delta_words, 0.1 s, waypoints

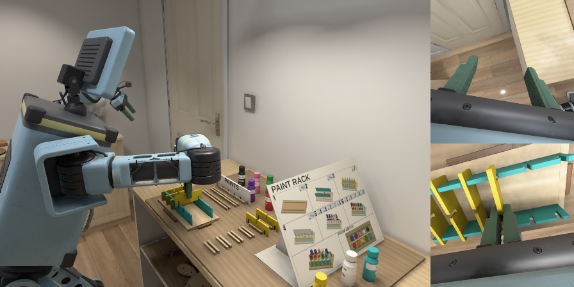R -117 559 1077, 0 100 0, 55 0 -83, 5. L -422 312 1470, 48 82 31, 13 29 -95, 70. Base. Camera 651, 0 30 95, 100 1 0

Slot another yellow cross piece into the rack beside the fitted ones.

R right 1 down 7 tipaway 0 close 5 L right 0 tipaway 0 B500500500
